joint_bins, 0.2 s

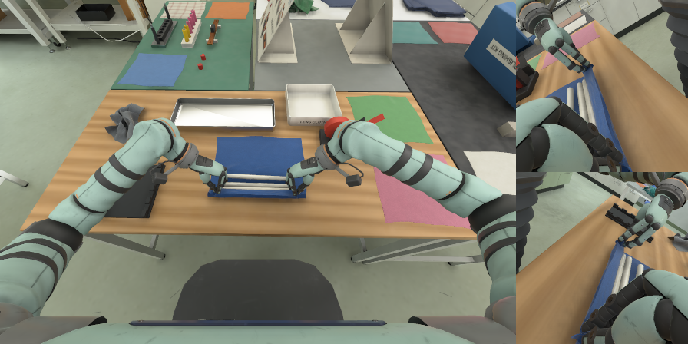R joints 42 53 -44 115 113 -79 0, 362 -105 865, -27 5 -96, 14 99 1, 0, tips 12 33 105, 18 40 105, 4 41 106. L joints 33 41 -28 113 113 -100 6, 368 111 864, -27 -5 -96, -14 99 -1, 0, tips 11 -33 105, 18 -39 105, 2 -39 106. Torso joints 240. Base. Head 0 52. Camera 134 0 1349, 51 0 -86, 0 -100 0

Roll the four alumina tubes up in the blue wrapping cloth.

135 125 126 113 142 122 124 0 128 128 128 128 128 128 128 128 128 137 126 125 113 137 126 128 0 128 128 128 128 128 128 128 128 128 128 128 128 128 128 128
